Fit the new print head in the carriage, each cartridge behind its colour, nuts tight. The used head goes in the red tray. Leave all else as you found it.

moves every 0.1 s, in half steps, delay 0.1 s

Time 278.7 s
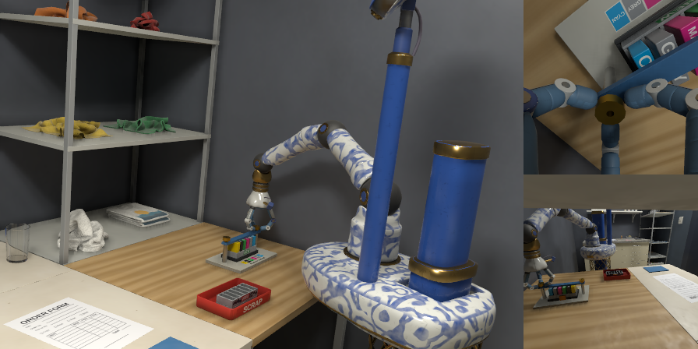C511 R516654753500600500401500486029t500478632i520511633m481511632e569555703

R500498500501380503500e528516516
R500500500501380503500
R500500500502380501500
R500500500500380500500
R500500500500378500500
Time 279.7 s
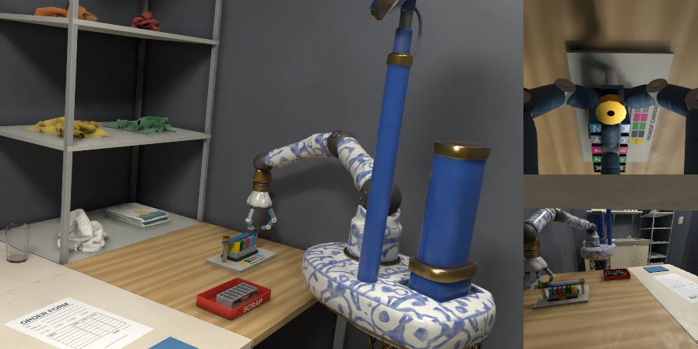C511 R516654753500600500558500419029t500478632i520511633m481511632e577562708

hold
hold
Rt500502500i497499500m502499500
R500500500500502500500t500505500i495498500m504498500
R500500500500506500500i496497500
R500500500500516500500t500499500i496497500m504498500e503504502
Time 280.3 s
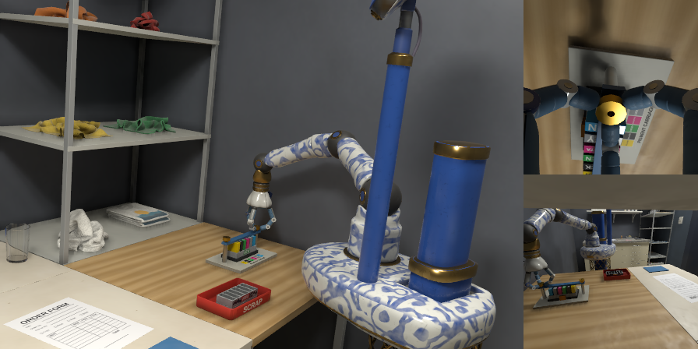C511 R516654753500600500558500419023t500481633i517510633m483510633e577562708

R501500498500552500500t500501499i497498498m503499498
R500500500498594499500t500505497i492496494m507495495
R500500500498616499500t500509495i488495491m511493492
R498500499500620500500t500509495i486494491m512492491
R498498499500620500500i487495491
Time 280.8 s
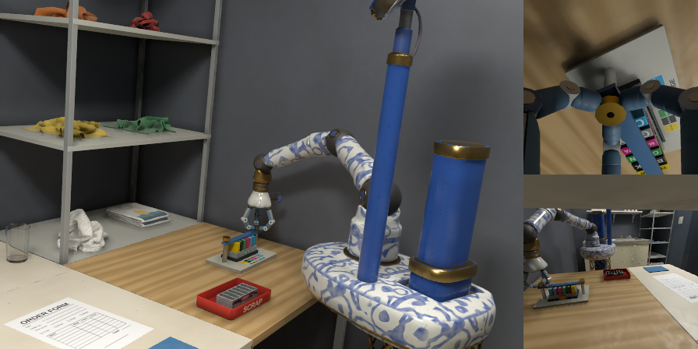C511 R516654753500600500484500401020t500482631i516508632m484510632e575559707

R499498502500620500500i487495492m511491492
R499498502498620499500i487496492e484490492
R499498502499622497500
R499498502499622497500
R499498502500620500500
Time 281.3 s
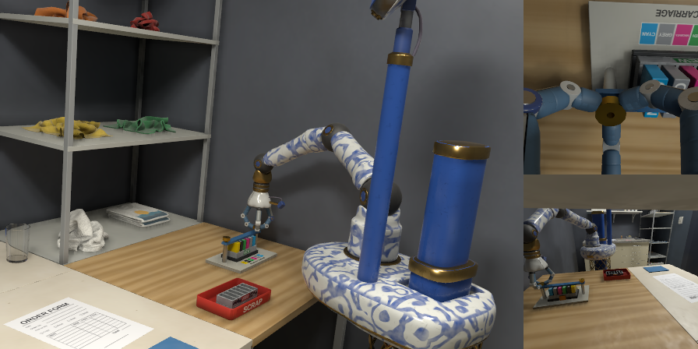C511 R516654753500600500405500469020t500482631i516507632m484510631e570556704

R499498502500620500500
R499498502500620500500
R501498503498620499500
R501498503498620499500e482494488
R501498503499622497500
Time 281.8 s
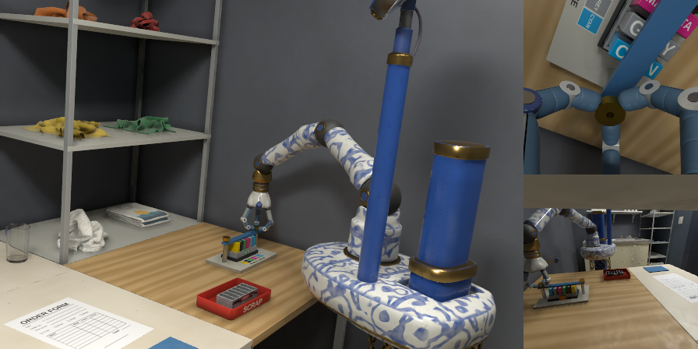C511 R516654753500600500428500569020t500482631i515507632m484509631e564553700

R502498501501622498500i487497492m511491492
R502498501500620500500
R502498501500620500500
R502498501500620500500
R503498499500620500500
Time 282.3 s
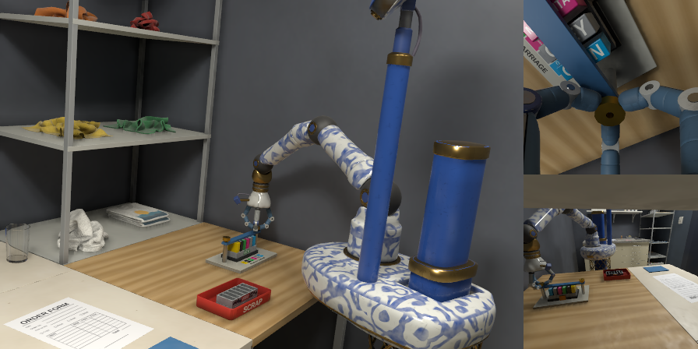C511 R516654753500600500528500596020t500482632i515508632m484509632e558551696

R503498499498620499500e482498488
R503498499498620499500
R503498499501620498500
R503498499501612498500
R501498498500572500500
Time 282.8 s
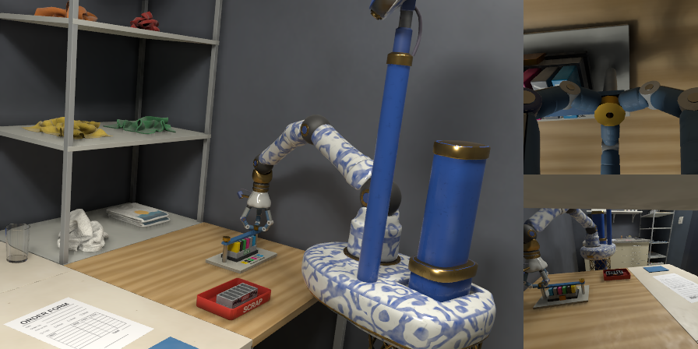C511 R516654753500600500597500522020t500482632i515508632m484509632e552551692

R501498498500528500500
hold
Rt500508495i487498493m511490492
R501498498500506500500
R501498498500540500500
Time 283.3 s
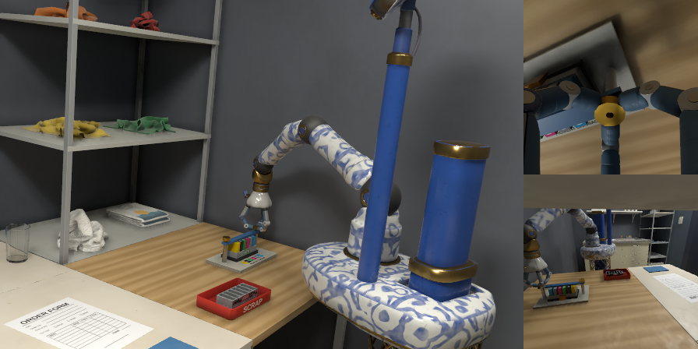C511 R516654753500600500600500509020t500482632i515508632m484509632e551551692

R501498498500570500500
R501498498500556500500
R500498500500524500500
hold
hold
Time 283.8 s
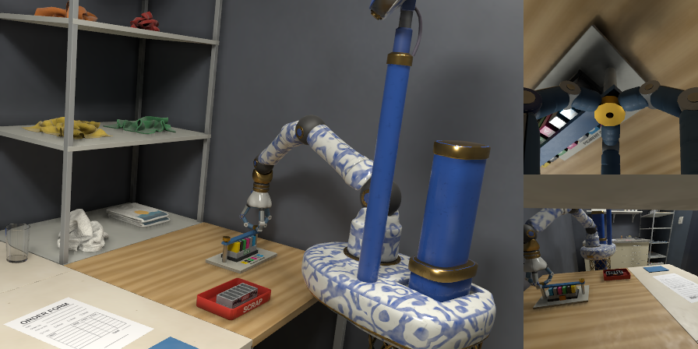C511 R516654753500600500597500475020t500482631i515508632m484509632e549551690

R501498498500540500500
R501498498500574500500
R500498500498560499500
Ri485500492m510488491
hold
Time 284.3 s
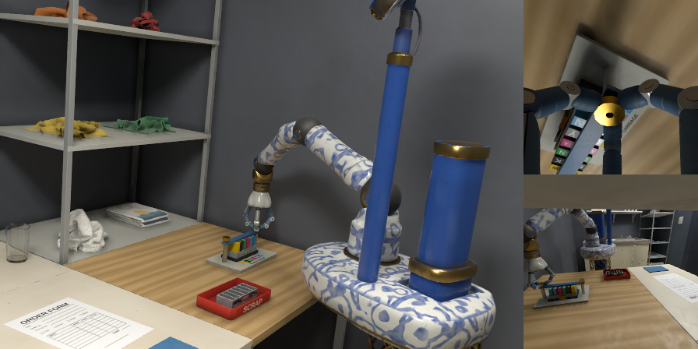C511 R516654753500600499582500442020t500482631i516506632m485511632e547552689

hold
R498498499501542498500i485501492m509486491
R498498499501576498500
R500498500500560500500
R499498502500524500500i489495493m507486491
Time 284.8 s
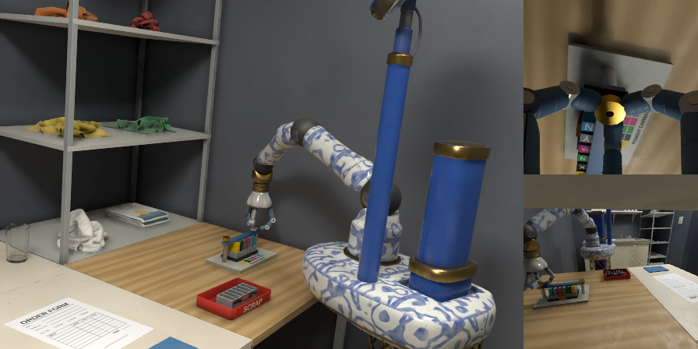C511 R516654753500600500560500420020t500482631i513511632m486511632e545552688

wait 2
Rt500507496i492496495m507492494
Rt500502499i497499499m502496499
Rt500499500i500501500m499500500
Rt500498500i500501500
R501500503t500498500i501501500m498500500
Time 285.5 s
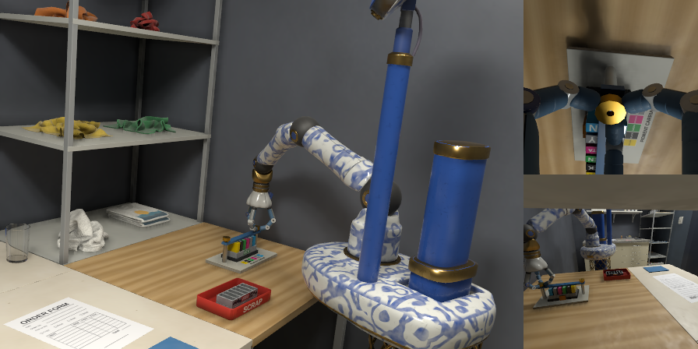C511 R516654753500600500556500417023t500480632i515512632m485513632e544552687

Rt500498499i501501499m498500499
Rt500495500i506503499m494501499
Rt500494501i509503500m491501500
Rt500495501i508501501m491501500
Rm495500501
Rm499500500
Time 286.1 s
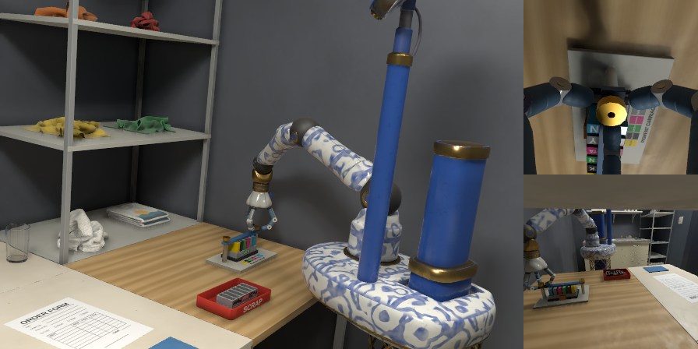C511 R516654753500600500556500417039t500473632i523515632m476514632e544553688

Rt500499500
R501496498m501500500
R501476498
R500452500e513472494
R500434500
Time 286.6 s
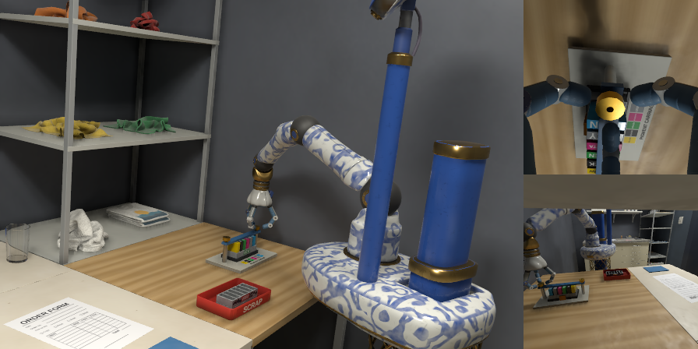C511 R516651753500600500556500417040t500472632i524514632m476514632e545551687

R502426501
R500432500
R500444500
R500468500
R500488500
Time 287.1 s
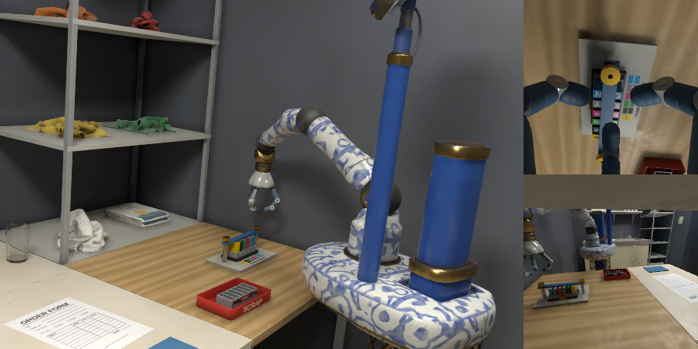C511 R516635753500600500556500417040t500472632i524514632m476514632e548543684

hold
hold
hold
hold
hold
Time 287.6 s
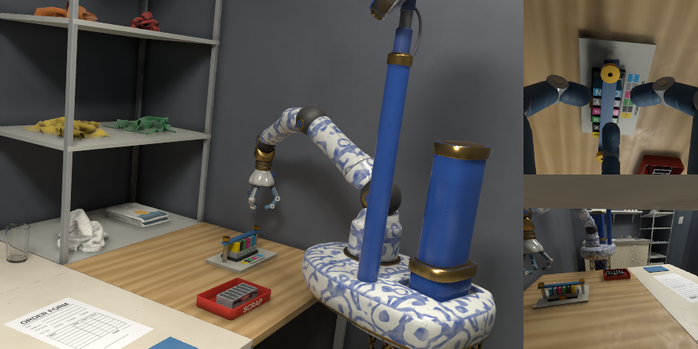C511 R516634753500600500556500417040t500472632i524514632m476514632e548543684

hold
hold
hold
hold
hold
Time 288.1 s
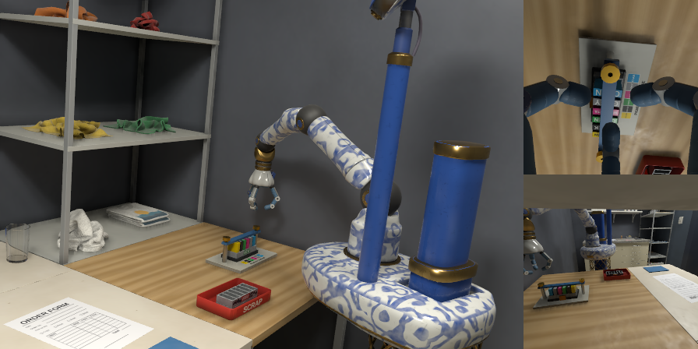C511 R516634753500600500556500417040t500472632i524514632m476514632e548543684

done
